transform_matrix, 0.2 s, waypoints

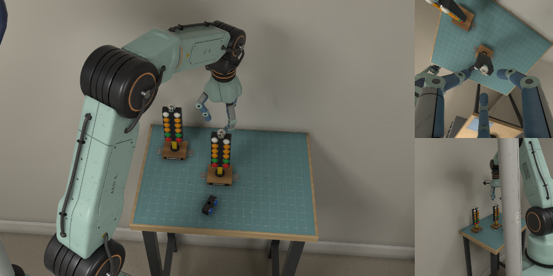R 480 -79 265, 0 0 -100, 32 -95 0, 55, tips 0 -36 147, 31 18 147, -31 18 147. Base. Camera -310 -398 1149, 60 27 -75, 42 -91 0
matrix: 0.948 0.317 -0.004 0.480 0.317 -0.948 0.000 -0.079 -0.003 -0.001 -1.000 0.265; gripper: 0.055; thumb: 0.000 -0.036 0.147; index: 0.031 0.018 0.147; middle: -0.031 0.018 0.147
base: 0.000 0.000 0.000

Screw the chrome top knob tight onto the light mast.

matrix: 0.948 0.317 -0.006 0.480 0.317 -0.948 0.000 -0.079 -0.006 -0.002 -1.000 0.292; gripper: 0.056; index: 0.032 0.018 0.147
